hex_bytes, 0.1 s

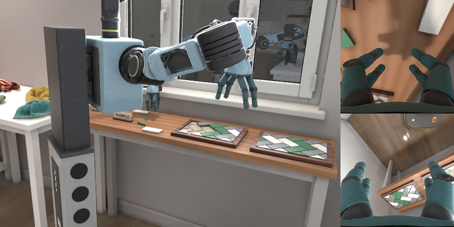R 220 231 969, 0 100 0, -53 0 85, 112, tips 19 -66 131, 19 66 131, -19 66 131, -19 -66 131. L -80 444 1619, 2 100 -5, 20 4 98, 50, tips 19 33 131, 19 -34 131, -19 -33 131, -19 33 131. Base. Camera 506, 1 28 96, 100 -3 0

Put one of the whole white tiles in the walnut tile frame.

8018057FE8008008000008008008008008008008008008008008008009058948277EC80E8688D6800800800800800800800800800800800800800800800
